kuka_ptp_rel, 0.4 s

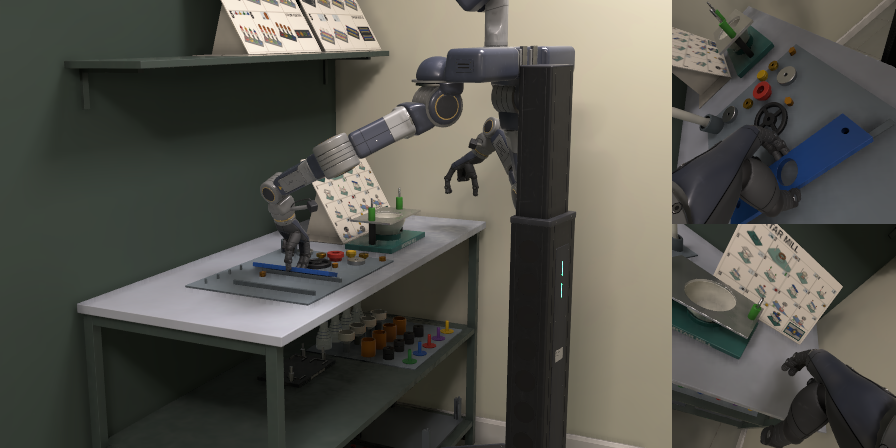R joints 106 13 -61 116 36 -91 -33, 354 -398 152, 0 0 -100, 100 0 0, 84, tips 15 -3 124, 23 96 125, 7 96 125, -10 40 66, -22 39 60. L joints 59 67 -106 65 100 -60 -80, 471 314 28, -3 24 -97, -14 96 24, 46, tips 15 -16 124, 24 -77 125, 6 -77 125, -9 -40 60, -21 -40 54. Torso joints 709. Base. Camera -1113 2171 644, 60 -77 -20, -79 -61 -1

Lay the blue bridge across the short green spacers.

R: PTP_REL {A1 0.09, A2 0.01, A3 0.07, A4 0.02, A5 0.11, A6 -0.06, A7 -0.09}
R: GRIP(84.1)
L: PTP_REL {A1 1.06, A2 2.27, A3 -0.55, A4 5.08, A5 -0.67, A6 2.46, A7 8.17}
L: GRIP(31.8)
L: SET_ring({ring_x -0.4, ring_y -1.2, ring_z -2.8})
L: SET_little({little_x -0.3, little_y -1.1, little_z -1.3})
